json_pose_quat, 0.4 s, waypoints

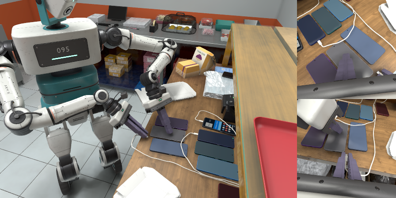R 416 237 791, 48 56 -67, 76 -65 0, 9. L 455 347 797, 58 14 -81, 23 -97 0, 0. Camera 1004 -55 1452, -72 38 -58, 46 89 1
{"right": {"position": [0.416, 0.237, 0.791], "rotation": [0.171, -0.831, -0.379, -0.369], "gripper": 0.009}, "left": {"position": [0.455, 0.347, 0.797], "rotation": [0.035, -0.944, -0.112, -0.310], "gripper": 0.000}}

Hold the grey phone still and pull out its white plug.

{"right": {"position": [0.433, 0.236, 0.787], "rotation": [0.170, -0.831, -0.379, -0.369], "gripper": 0.030}, "left": {"position": [0.455, 0.347, 0.807]}}
